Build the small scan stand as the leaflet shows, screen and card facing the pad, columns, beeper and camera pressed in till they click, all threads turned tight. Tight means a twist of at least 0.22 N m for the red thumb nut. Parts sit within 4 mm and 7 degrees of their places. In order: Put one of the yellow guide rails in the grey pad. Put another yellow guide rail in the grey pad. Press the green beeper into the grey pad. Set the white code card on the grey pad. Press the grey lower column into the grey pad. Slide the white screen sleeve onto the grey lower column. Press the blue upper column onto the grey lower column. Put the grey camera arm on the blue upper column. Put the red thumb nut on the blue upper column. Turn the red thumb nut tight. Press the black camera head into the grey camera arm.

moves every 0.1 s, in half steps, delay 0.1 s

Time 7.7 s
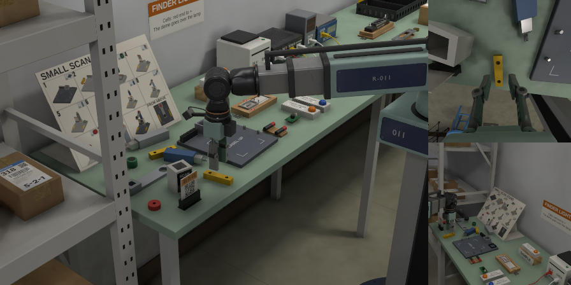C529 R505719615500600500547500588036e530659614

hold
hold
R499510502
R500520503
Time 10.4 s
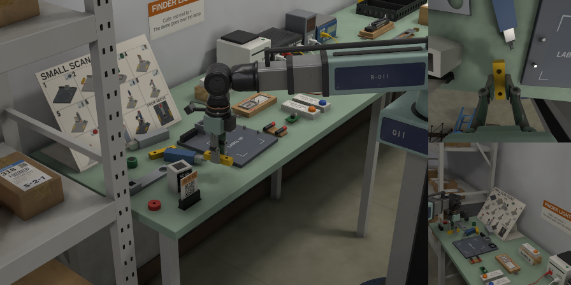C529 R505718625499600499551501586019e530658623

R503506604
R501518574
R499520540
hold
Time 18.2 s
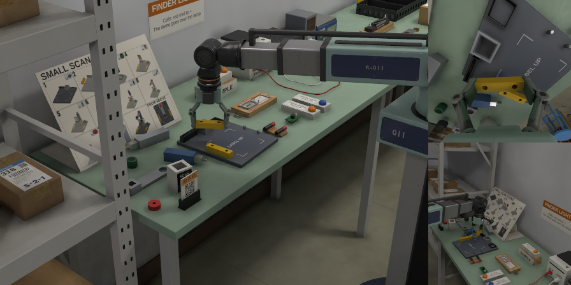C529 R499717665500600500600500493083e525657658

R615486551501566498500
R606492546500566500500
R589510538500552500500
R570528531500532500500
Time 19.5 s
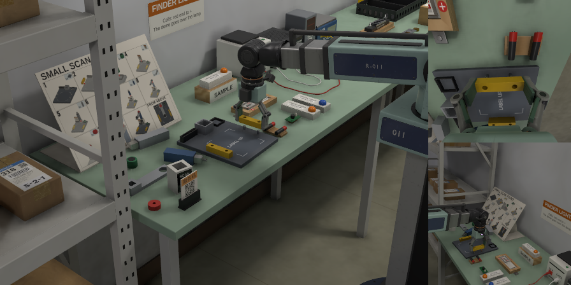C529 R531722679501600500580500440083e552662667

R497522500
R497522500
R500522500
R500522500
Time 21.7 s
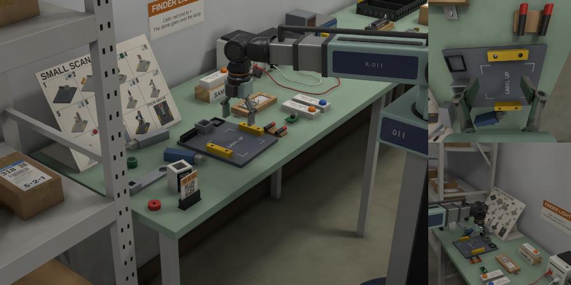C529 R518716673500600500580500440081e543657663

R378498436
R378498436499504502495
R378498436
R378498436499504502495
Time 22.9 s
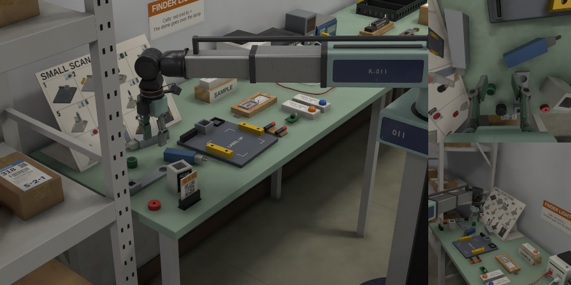C529 R457715641500600500577500437048e484656638

R419514458
R445522470
R469520484
hold
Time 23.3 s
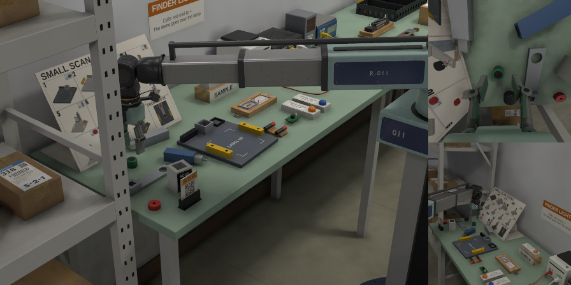C529 R444717634501600500576500435048e469658631

hold
R500502500
hold
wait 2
R502510501
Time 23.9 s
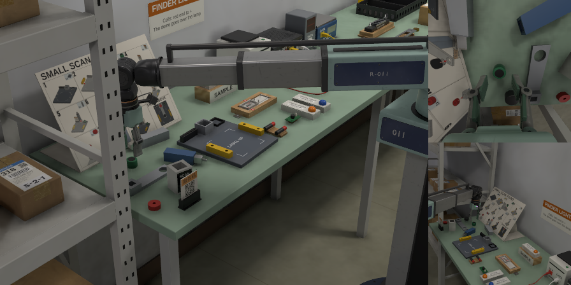C529 R443718633500600500576500435048e468660631

R502520501
R500534503499498502500
R499542502
R499540502
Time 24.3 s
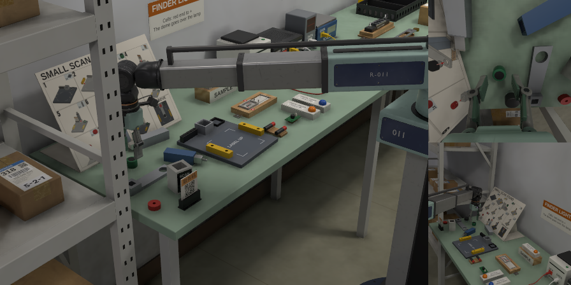C529 R443721634500600500576500436048e468662631

R500532500
R500520500
hold
hold
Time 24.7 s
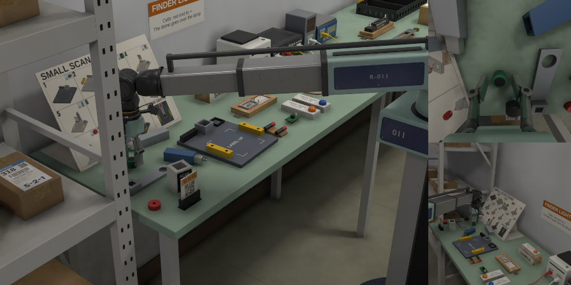C529 R443727634500600500577500436048e468667631

R500500500500502500460
R500500500500500500460
R500500500500500500460
R500500500500500500465
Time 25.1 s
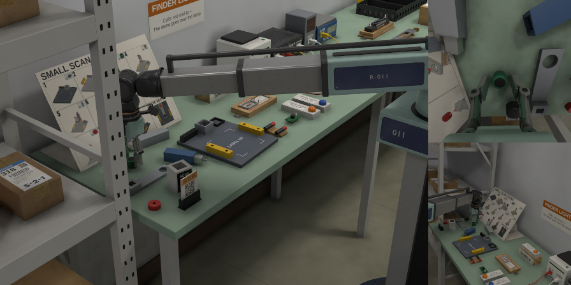C529 R443727634500600500577500436044e468667631

hold
hold
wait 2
R500482500
R503462502
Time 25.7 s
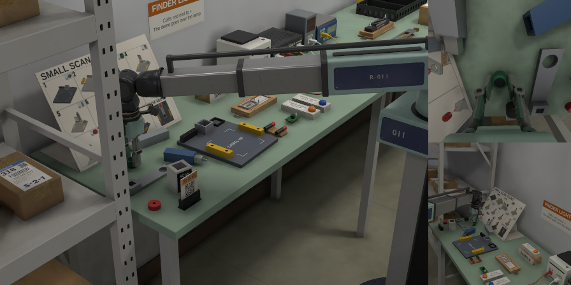C529 R443727634500600500577500436030e468667631

R511444511
R526440525
R546452545500498500500
R564466564
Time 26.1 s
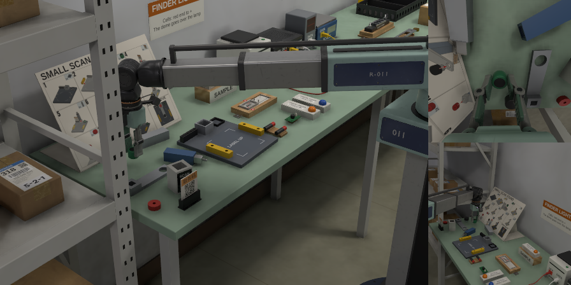C529 R445719636499600500577500436030e470661633

R580480579500496500500
R588486588
R592488594500496500500
R594488595
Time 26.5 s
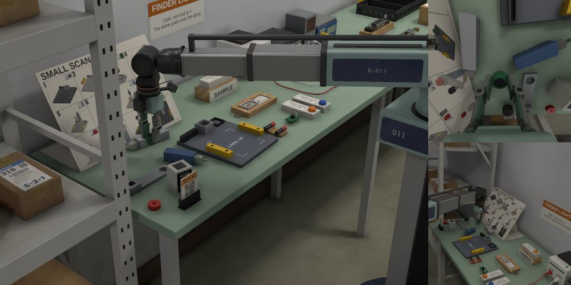C529 R458715649499600499578500437030e481657643

R594488595
R595488593501496498500
R595488593
R594488595502496501500
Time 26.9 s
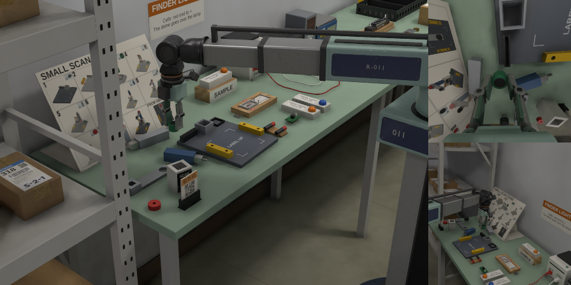C529 R472713663499600499579500438030e496655656

R594488595
R594490595500496500500
R592492591
R587496587501496498500
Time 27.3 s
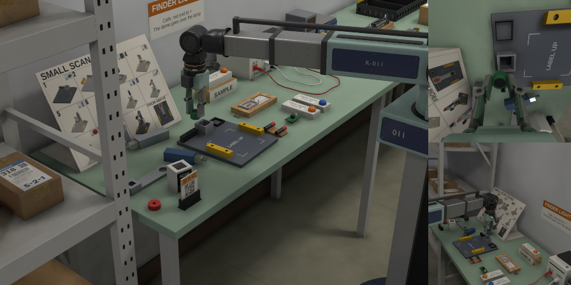C529 R489711681499600499580501440030e511653670

R574512575
R559532561
R536548538
R520550520
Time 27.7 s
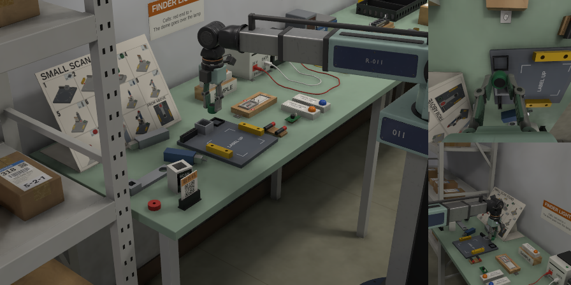C529 R501714693499600499581500441030e523654680

R508536506
R503520502
hold
hold
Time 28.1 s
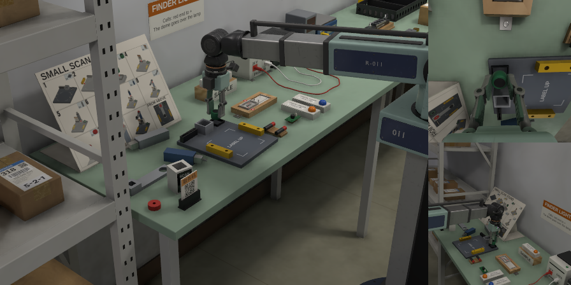C529 R503719695499600500581501441030e525660682

hold
R500508497
R499514494498500499500
R499520494
R500522497
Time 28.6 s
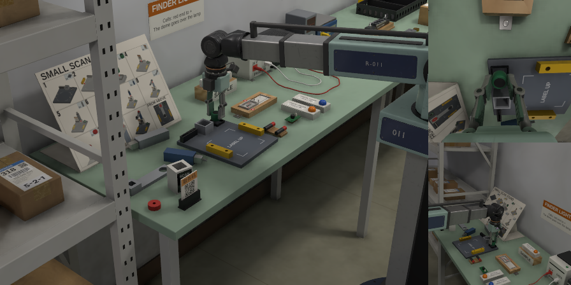C529 R503720694499600500581500441030e525661682

R500522500
R500524500
R498524499
R498528499
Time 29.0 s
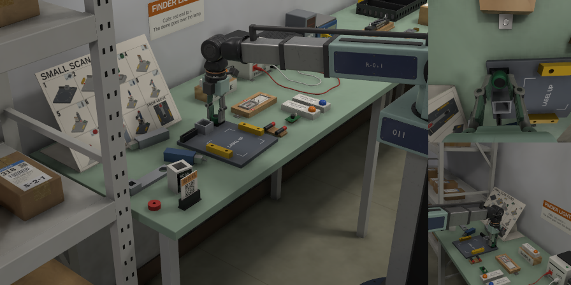C529 R503723694500600499581500441030e525664682

R498530499
hold
hold
R498520499
R498512499
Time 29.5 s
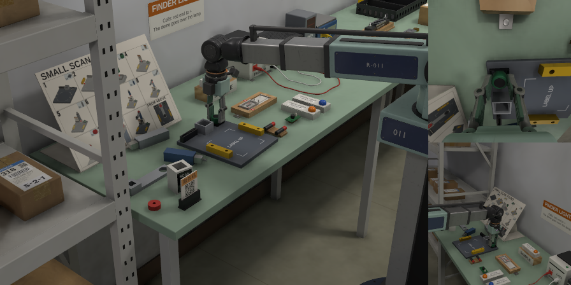C529 R503724694499600500581500441030e525664682

R498506499
R498500499
R498496499
R498494499500500500500
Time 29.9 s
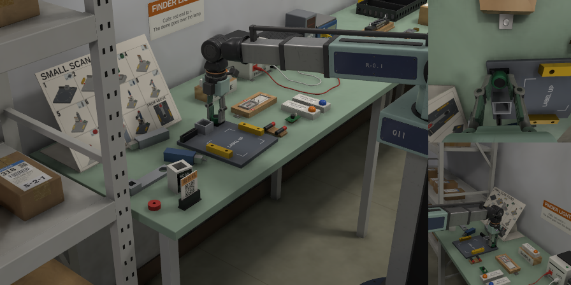C529 R503724694499600500581500441030e525664682

hold
hold
R498494499500500500512
hold
hold
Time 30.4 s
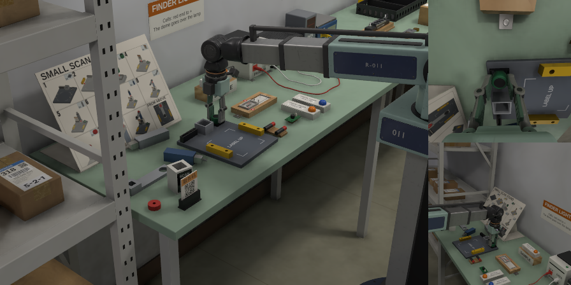C529 R503724694499600500581500441030e525664682

hold
R500496500
R500480500
R501458496
